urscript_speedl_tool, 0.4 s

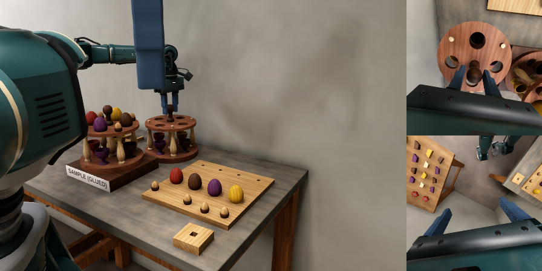R -47 36 308, 0 100 0, -13 0 99, 110. L -127 317 1207, 0 100 1, -66 0 -75, 40. Base. Camera 492, 0 33 94, 100 1 0

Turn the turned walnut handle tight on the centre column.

speedl(in_tool([0.000, 0.000, 0.000, 0.00, 0.00, 0.00]), a=5) # right
rq_move(0) # right
speedl(in_tool([0.000, 0.000, 0.000, 0.00, -0.01, -2.01]), a=5) # left
rq_move(163) # left
set_base([0.000, 0.000, 0.000])
